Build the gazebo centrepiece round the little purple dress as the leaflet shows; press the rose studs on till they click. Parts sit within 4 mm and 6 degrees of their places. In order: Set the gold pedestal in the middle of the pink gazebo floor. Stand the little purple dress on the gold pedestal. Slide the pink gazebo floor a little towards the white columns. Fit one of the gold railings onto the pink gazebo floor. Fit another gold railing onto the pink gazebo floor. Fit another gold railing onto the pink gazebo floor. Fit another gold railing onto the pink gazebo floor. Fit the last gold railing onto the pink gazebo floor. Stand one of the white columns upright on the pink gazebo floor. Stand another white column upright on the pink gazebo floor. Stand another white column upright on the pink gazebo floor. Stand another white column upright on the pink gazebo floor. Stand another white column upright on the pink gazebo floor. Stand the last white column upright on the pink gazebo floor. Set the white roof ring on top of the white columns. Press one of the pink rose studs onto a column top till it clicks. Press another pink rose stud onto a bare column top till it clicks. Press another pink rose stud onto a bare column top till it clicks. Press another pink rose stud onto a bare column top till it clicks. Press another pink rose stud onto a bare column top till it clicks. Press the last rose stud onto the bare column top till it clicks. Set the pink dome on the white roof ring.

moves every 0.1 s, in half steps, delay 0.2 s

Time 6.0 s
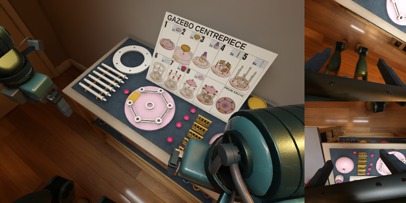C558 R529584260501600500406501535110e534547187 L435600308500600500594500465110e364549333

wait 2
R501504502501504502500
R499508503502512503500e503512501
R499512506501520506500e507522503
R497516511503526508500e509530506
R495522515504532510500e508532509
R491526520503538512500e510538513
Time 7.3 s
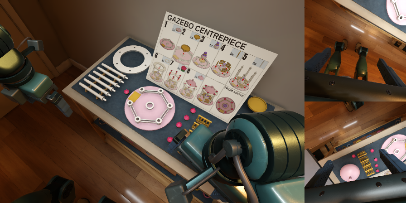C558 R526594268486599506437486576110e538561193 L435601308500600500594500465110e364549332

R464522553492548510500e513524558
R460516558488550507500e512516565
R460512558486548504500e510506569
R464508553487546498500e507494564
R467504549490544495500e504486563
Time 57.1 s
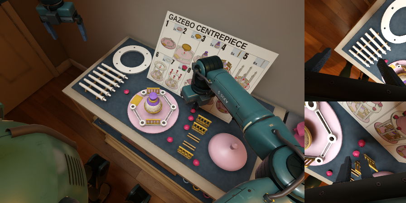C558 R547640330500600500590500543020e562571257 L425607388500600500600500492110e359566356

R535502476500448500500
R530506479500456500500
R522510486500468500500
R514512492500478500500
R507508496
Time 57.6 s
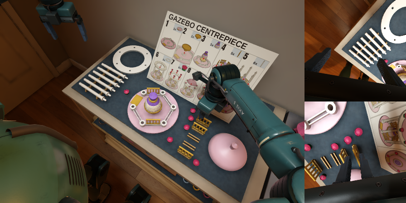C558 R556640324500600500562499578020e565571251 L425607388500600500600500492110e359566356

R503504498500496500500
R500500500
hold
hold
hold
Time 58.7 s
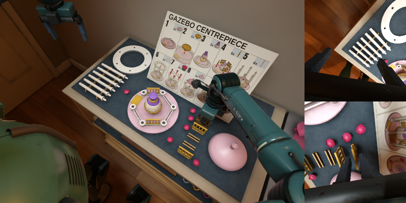C558 R557648323500600500557500582020e565574251 L425607388500600500600500492110e359566356

hold
R500500500500500500480
hold
hold
hold
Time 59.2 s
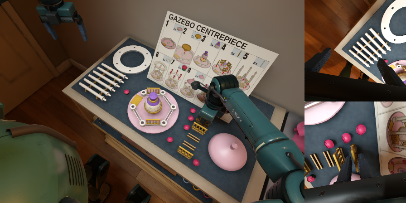C558 R557649323500600500557500582008e565575251 L425607388500600500600500492110e359566356

hold
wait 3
R497480502500502500500
R489462509500506500500
R466456526496514498500
R442460543491522496500
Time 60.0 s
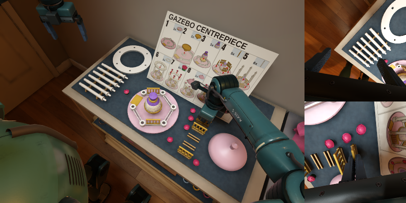C558 R556646324500600500558499582004e565573251 L425607388500600500600500492110e359566356

R424466556488528496500
R417470563487530498500
R413478565487530498500e433488593
R414488563487530498500
R420498557489528497500
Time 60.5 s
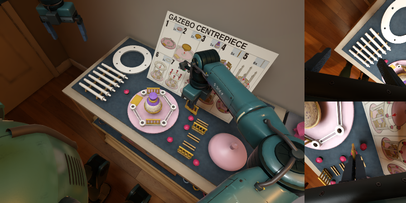C558 R539637337501600491574505567004e553569272 L425607388500600500600500492110e359566356

R433504548490524499500
R456516532494516501500
R477522516498508501500
R493518507
hold
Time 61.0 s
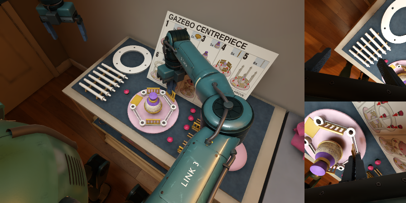C558 R523638349499598482586510549004e538573286 L425607388500600500600500492110e359566356

hold
hold
R502502499
R500506500
R500508500
R500510500498500501500
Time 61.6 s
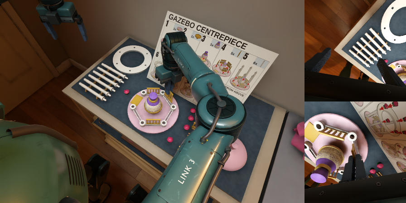C558 R522640349499598482587510549004e538573287 L425607388500600500600500492110e359566356

R500510500
R498510501
R500510500
R500510500
R503506501
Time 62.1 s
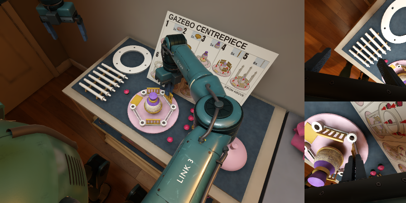C558 R522642349498598482587511549004e537575287 L425607388500600500600500492110e359566356

R504502502
R505502504
R505502504
R502504503502500499500
R500504504506500499500
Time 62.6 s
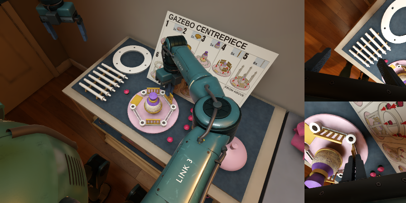C558 R523643350498598481586511549004e536576288 L425607388500600500600500492110e359566356

R499506503511500498500
R500506500513500499500
R499508498515502498500
R499508498516502499500
R498508497516500499500
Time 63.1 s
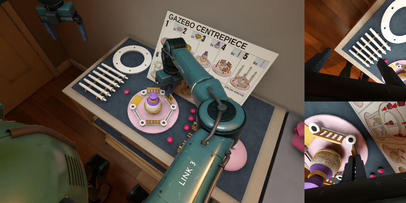C558 R523645349499599488586507550004e541575284 L425607388500600500600500492110e359566356

R500508496514500500500
R500506496512500500500
R499504498507500500500
hold
hold
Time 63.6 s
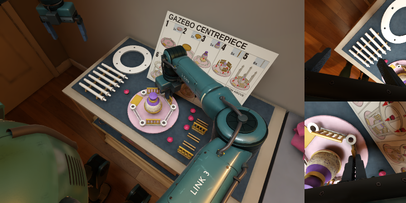C558 R522646348500600500587500550004e546574279 L425607388500600500600500492110e359566356

R499502498500500500510
R499500498500500500513
hold
R500498500
hold
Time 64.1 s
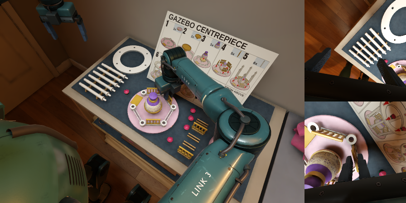C558 R522646348500600500587500550017e547574279 L425607388500600500600500492110e359567356

hold
hold
R500496500
R502480499
R506464494500498500500
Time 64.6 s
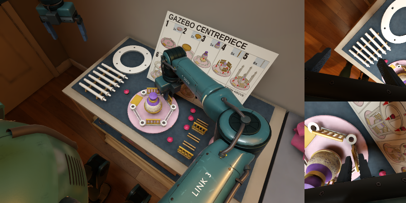C558 R522646348500600500587500550017e547574279 L425607388500600500600500492110e359566356

R525464473500490500500
R547478450500480500503
R567492430500472500500
R573498420500468500500
R575502416500468500500
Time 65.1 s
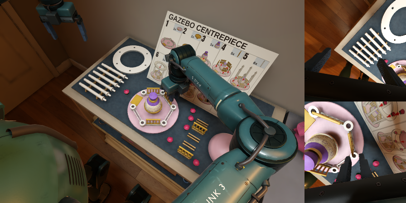C558 R531639339500600501579499561020e555570269 L425607388500600500600500492110e359566356

R573502420500468500500e546492410
R565504427499472498500
R555504437499476498500
R539510457498482501500
R525512475498490501500
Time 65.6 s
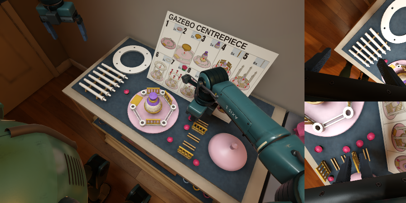C558 R548640319501600501560499580020e566569247 L425607388500600500600500492110e359566356

R511512488
hold
hold
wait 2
R498514501
R498528501500498500500
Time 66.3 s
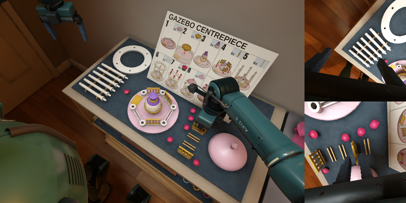C558 R552642315500600501557499582020e567570244 L425607388500600500600500492110e359566356

R499534498
R502528499
R500516500
hold
R500500500
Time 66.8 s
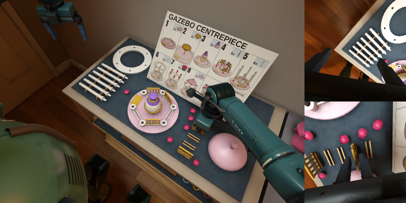C558 R552648315500600501556499583020e567573245 L425607388500600500600500492110e359566356

R500500500500500500480
hold
hold
hold
hold
hold
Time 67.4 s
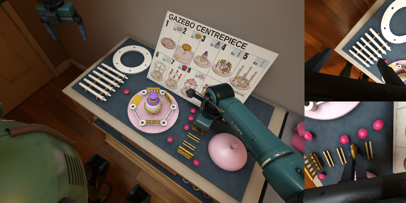C558 R552649315500600501556499583004e567573245 L425607388500600500600500492110e359566356

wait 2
R498482501
R491462501501504497500
R474446504500510496500
R454442505499514494500
R434442511499518494500e487462532
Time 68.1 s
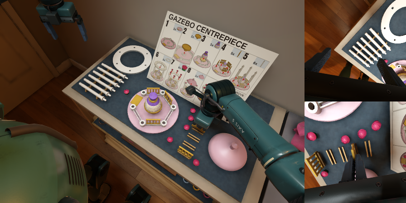C558 R549642315502600501559498581004e567570245 L425607388500600500600500492110e359566356

R420444515499520491500
R410454518499520491500
R406464519497520492500
R404474520499518494500
R400484522499518494500
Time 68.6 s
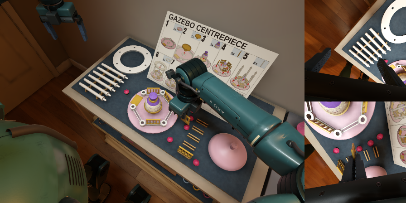C558 R528629320509600499572494570004e561562257 L425607388500600500600500492110e359566356

R400494524499518494500
R401504526499518494500
R404518524497516495500e433498574
R410530523497516495500
R428540521499514494500
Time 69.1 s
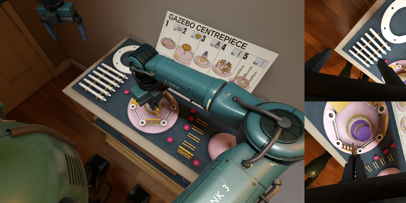C558 R502628326514599495581491558004e547560277 L425607388500600500600500492110e359566356

R447546517500512496500
R470542512
R487534506500502500500
R497520502
hold
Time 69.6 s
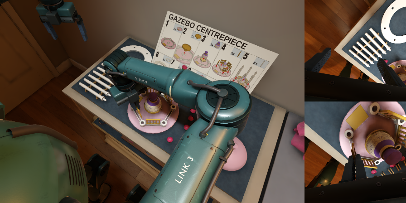C558 R490638330517598492586489551004e536565287 L425607388500600500600500492110e359567356

R500500500
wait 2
R500502500
R500506500
R498510501
R498510501
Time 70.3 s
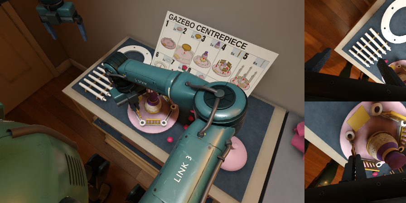C558 R490640330517598492586489551004e536566288 L425607388500600500600500492110e359567356

R498510501
R498508501
R498508501
R498508501
R497506499
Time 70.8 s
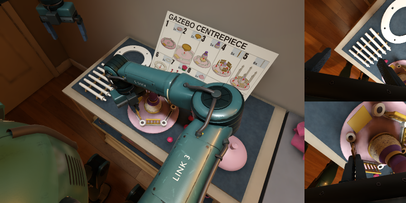C558 R490642330517598492586489551004e535567288 L425607388500600500600500492110e359567356

R495502496
R493502497
R494504499
R494504501500500504500
R497506502503500508500
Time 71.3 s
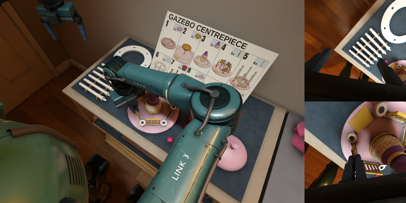C558 R489643330517598492586489550004e534568289 L425607388500600500600500492110e359567356

R498506501503500512500
R500508500507500515500
R502508499507500515500
R502508499507500515500
R503506498506500513500
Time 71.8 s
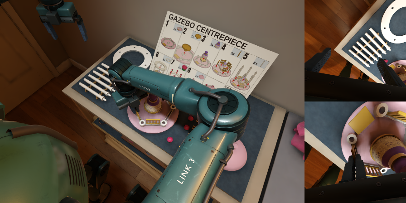C558 R490645330509600496586494550004e539569285 L425607388500600500600500492110e359567356

R503508498506500513500
R503506498504500510500
hold
hold
R500502500500500500510
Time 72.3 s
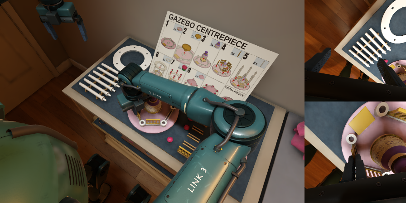C558 R490646330500600501587500550004e544572281 L425607388500600500600500492110e359567356

R500500500500500500506
R501498502500500500508
hold
hold
hold
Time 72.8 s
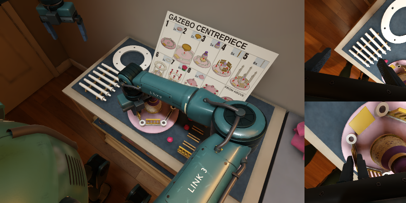C558 R490646330500600501587500550017e544572281 L425607388500600500600500492110e359567356

hold
hold
hold
R502480499
R507462493500498500500
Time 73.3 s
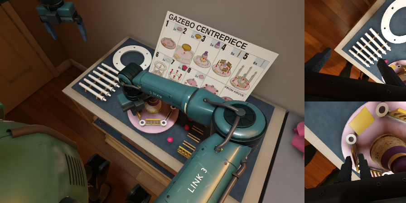C558 R490646330500600501587500550017e544571281 L425607388500600500600500492110e359567356

R531462474500490500500
R558478450498482501500
R580492436500478500500
R588500429500476500503
R590502425500474500500
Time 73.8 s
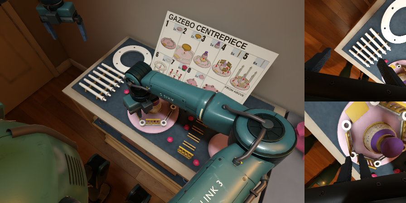C558 R501639321500600501581500559017e554567270 L425607388500600500600500492110e359567356

R590502425499474498500e553490396
R589502424499474498500
R588502426499476498500
R579502434500478500500
R567502444500480500500
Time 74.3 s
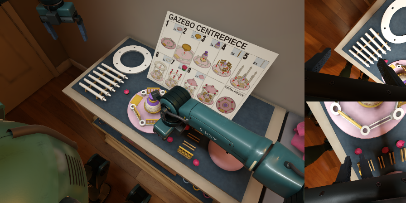C558 R524640301500600501565499576020e567567242 L425607388500600500600500492110e359567356

R548508461499486498500
R530514477499492498500
R513512490
R503506498
hold
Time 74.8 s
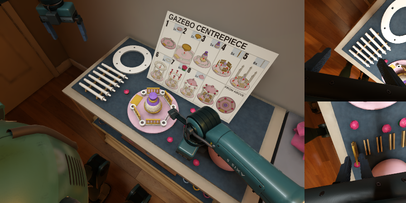C558 R535642292500600501556499583020e569569227 L425607388500600500600500492110e359567356

hold
R500514500
R500528500501500502500
R500534500
R500530500e500506507
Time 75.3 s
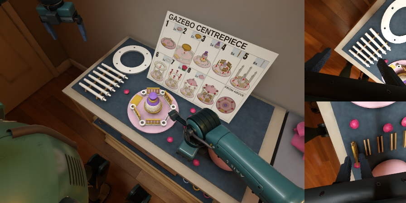C558 R536645292500600502556499583020e569570227 L425607388500600500600500492110e359567356

R500516500
hold
hold
R500500500500500500480
hold
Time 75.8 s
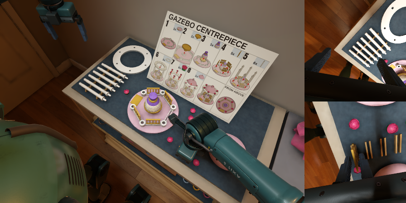C558 R536649292500600502556499583020e570571228 L425607388500600500600500492110e359566356

hold
hold
hold
hold
hold
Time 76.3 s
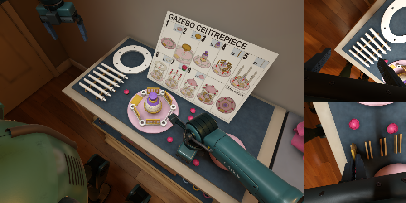C558 R536649292500600502556499583004e570571228 L425607388500600500600500492110e359566356

hold
R499484506500506500500
R496468512500516500500
R492468526497530499500
R491480539494542499500
R488488545492550498500
R486490549493556500500
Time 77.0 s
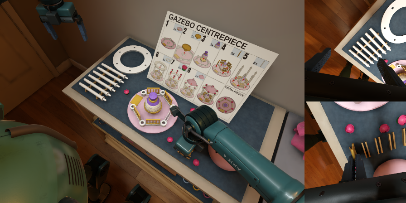C558 R534643296500600500571500570004e569569233 L425607388500600500600500492110e359566356

R484490550493558500500e483490564
R484488550491558501500
R482488551492558503500
R482490551493558504500
R482490551494558501500
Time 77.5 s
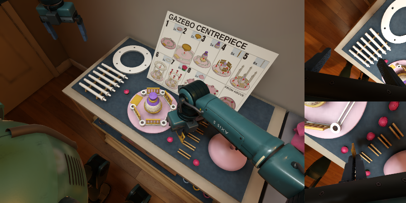C558 R530640310497600492597505525004e565567249 L425607388500600500600500492110e359566356

R483488553495558503500
R482490554495558503500
R482492551494556506500
R484494546496550505500
R487498539498542504500
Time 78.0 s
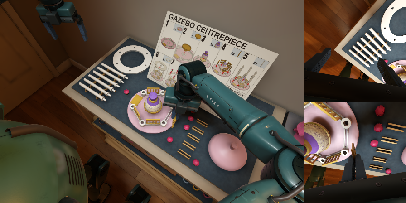C558 R526638323488599490596509473004e560568261 L425607388500600500600500492110e359566356

R490506530499530503500
R494514520499520503500
hold
hold
R500500500
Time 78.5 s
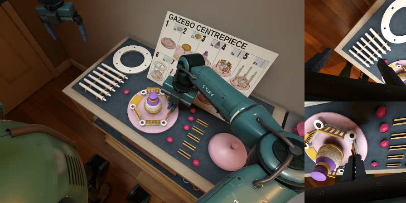C558 R523639330483598492586511450004e557570266 L425607388500600500600500492110e359566356

R500500500500502500500
Re498490501
R500500500500500500500
R500500500
hold
R502504499
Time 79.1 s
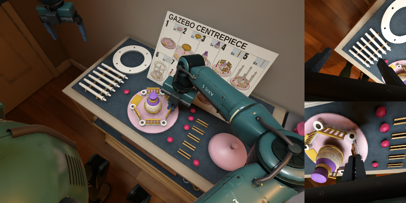C558 R523639330483598492585511449004e557569266 L425607388500600500600500492110e359567356

R500508500
R500510500
R500510500
R500510500
R498510501
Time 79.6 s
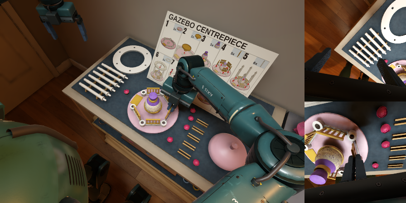C558 R523641330483598492586511449004e557570266 L425607388500600500600500492110e359567356

R500508500
R500508500
R503506498
R505502497501498502500
R507504496
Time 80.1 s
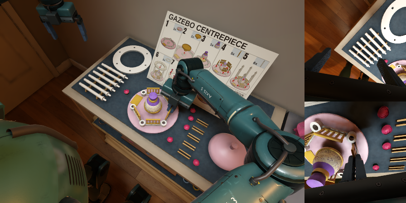C558 R523643330483598492585511449004e557571266 L425607388500600500600500492110e359567356

R506504499500500500500
R504504502501500494500
R502506503502502492500
R501506502503500489500
R498506501506500487500
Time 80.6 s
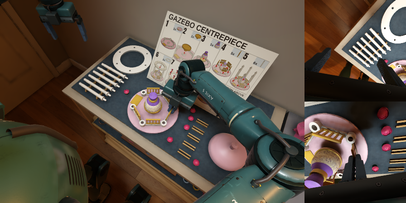C558 R524644330484598494586511450004e557571266 L425607388500600500600500492110e359567356

R497508499508500486500
R497508499508502486500
R496508498506500487500
R496506498506500487500
R496504498505500492500
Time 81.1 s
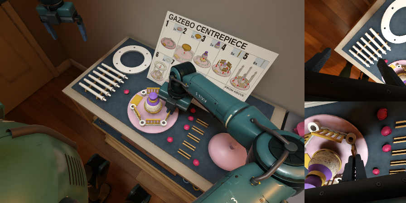C558 R523646330495600499586504450004e557569266 L425607388500600500600500492110e359567356

hold
hold
R498502501498500501510
R500502500498500501506
R500500500500500500511
